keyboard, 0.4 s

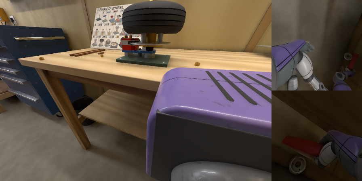R 259 713 463, 30 58 76, 25 -81 52, 3, tips 14 33 122, 23 52 123, 6 49 121, -10 44 56. L -134 662 99, 89 0 46, 16 -94 -30, 96, tips 15 26 115, 22 -118 116, 4 -119 117, -12 -120 113. Base. Head -69 31. Camera 909, 0 52 85, 100 0 0

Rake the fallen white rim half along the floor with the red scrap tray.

R> d4 r1 w11 k1 x3
